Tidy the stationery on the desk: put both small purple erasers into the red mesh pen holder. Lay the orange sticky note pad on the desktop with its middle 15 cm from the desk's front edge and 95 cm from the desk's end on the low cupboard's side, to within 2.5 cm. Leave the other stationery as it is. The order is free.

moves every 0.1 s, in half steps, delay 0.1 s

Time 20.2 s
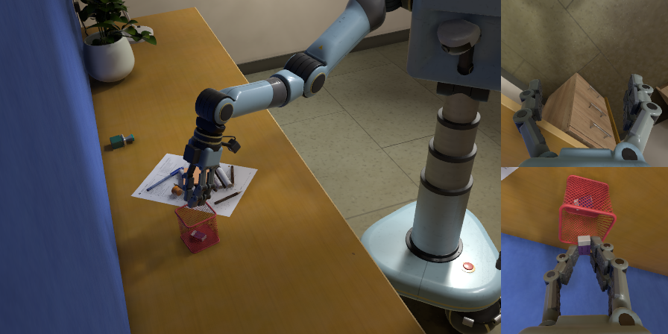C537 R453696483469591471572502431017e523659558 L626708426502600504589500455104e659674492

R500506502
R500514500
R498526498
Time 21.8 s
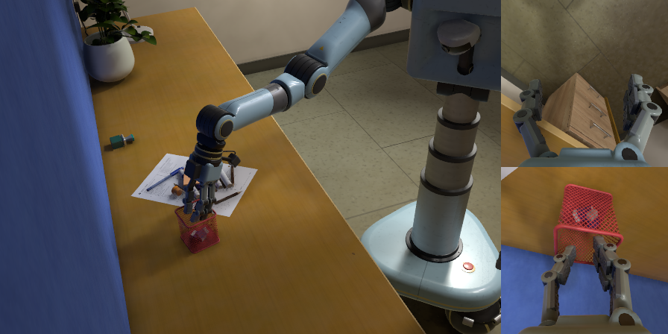C537 R452706482469591471573502431026e524660557 L626708426502600504589500455104e659674492

R502484502500502500500
R502468506500506498540
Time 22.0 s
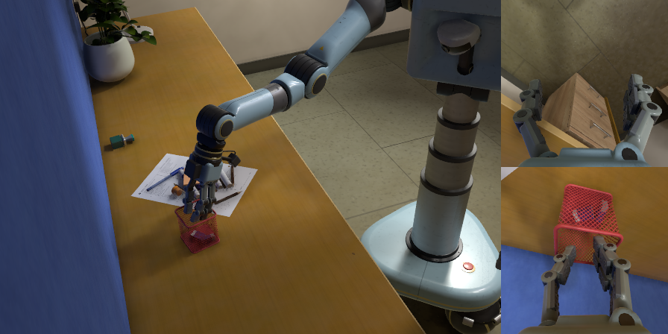C537 R452705482469591471572502431026e524660557 L626708426502600504589500455104e659674492

R501448512498510498540
R502454536498518498540
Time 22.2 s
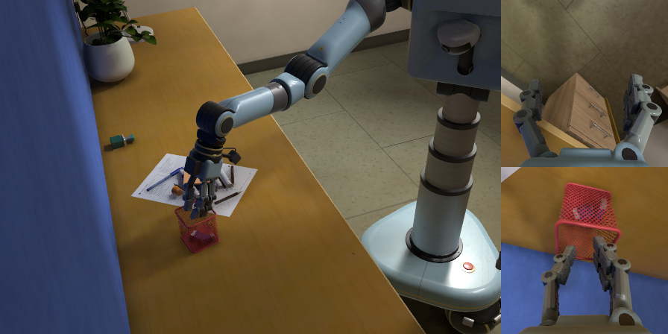C537 R452701483469591472570502429033e524660558 L626708426502600505589500455104e659674492

R499484574500528498540
R497512600500534496540
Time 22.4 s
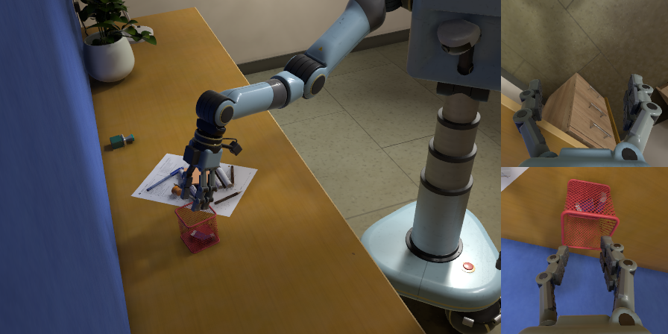C537 R453697488468591473565501424059e523665563 L627708426502600505589500455104e659674492

R497524610498534496528
R496526612498534496500
